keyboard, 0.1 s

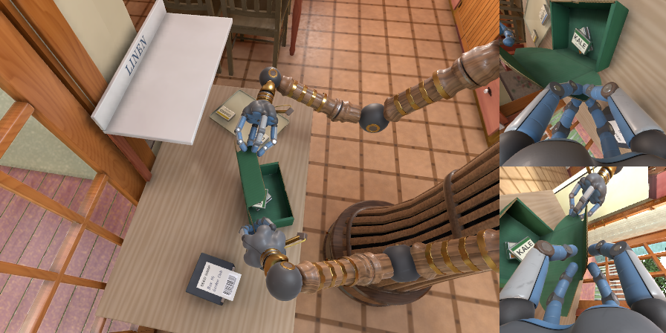R -17 808 505, -24 23 -94, -92 -35 15, 35, tips 0 -28 179, 28 0 179, 0 27 178, -28 0 179. L -14 879 243, -25 75 62, 85 47 -23, 1, tips 0 11 178, 11 1 177, -2 -10 178, -13 0 179. Base. Camera 1079, -3 88 48, 100 3 0

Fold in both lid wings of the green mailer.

R> r1 w2 L> x1
